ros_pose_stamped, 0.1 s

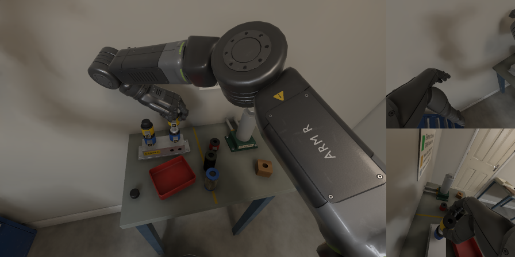R 538 -45 973, 21 -17 -96, -35 -93 9, 32, tips 15 24 124, 24 70 125, 6 71 125, -10 43 56, -22 42 51. L 467 369 1188, 0 0 -100, -100 0 0, 96, tips 15 12 123, 21 -106 124, 4 -106 125, -13 -107 122, -28 -104 102. Base. Head -12 38. Camera 134 -16 1308, 69 -17 -70, -21 -98 3
right_pose: {position: {x: 0.5379, y: -0.0446, z: 0.9731}, orientation: {x: 0.976, y: -0.171, z: 0.118, w: 0.066}}
right_gripper: {position: 0.0319}
right_thumb: {thumb_x: 0.0150, thumb_y: 0.0237, thumb_z: 0.1241}
right_index: {index_x: 0.0237, index_y: 0.0701, index_z: 0.1251}
right_middle: {middle_x: 0.0062, middle_y: 0.0712, middle_z: 0.1248}
right_ring: {ring_x: -0.0102, ring_y: 0.0431, ring_z: 0.0561}
right_little: {little_x: -0.0219, little_y: 0.0417, little_z: 0.0513}
left_pose: {position: {x: 0.4671, y: 0.3691, z: 1.1879}, orientation: {x: 0.707, y: -0.707, z: -0.001, w: 0.001}}
left_gripper: {position: 0.0960}
left_thumb: {thumb_x: 0.0151, thumb_y: 0.0120, thumb_z: 0.1231}
left_index: {index_x: 0.0211, index_y: -0.1057, index_z: 0.1242}
left_middle: {middle_x: 0.0040, middle_y: -0.1062, middle_z: 0.1253}
left_ring: {ring_x: -0.0125, ring_y: -0.1069, ring_z: 0.1215}
left_little: {little_x: -0.0281, little_y: -0.1044, little_z: 0.1022}
base: {forward: 0.0000, left: 0.0000, turn_left: 0.000}
head: {pan: -0.217, tilt: 0.663}

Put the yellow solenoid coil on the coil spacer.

right_pose: {position: {x: 0.5377, y: -0.0452, z: 0.9696}, orientation: {x: 0.976, y: -0.171, z: 0.118, w: 0.066}}
right_gripper: {position: 0.0170}
right_thumb: {thumb_x: 0.0164, thumb_y: 0.0441, thumb_z: 0.1188}
right_index: {index_x: 0.0224, index_y: 0.0614, index_z: 0.1229}
right_middle: {middle_x: 0.0060, middle_y: 0.0613, middle_z: 0.1217}
right_ring: {ring_x: -0.0105, ring_y: 0.0427, ring_z: 0.0558}
right_little: {little_x: -0.0215, little_y: 0.0417, little_z: 0.0512}
left_pose: {position: {x: 0.4676, y: 0.3691, z: 1.1876}, orientation: {x: 0.707, y: -0.707, z: -0.001, w: 0.001}}
base: {forward: -0.0002, left: -0.0001, turn_left: 0.000}
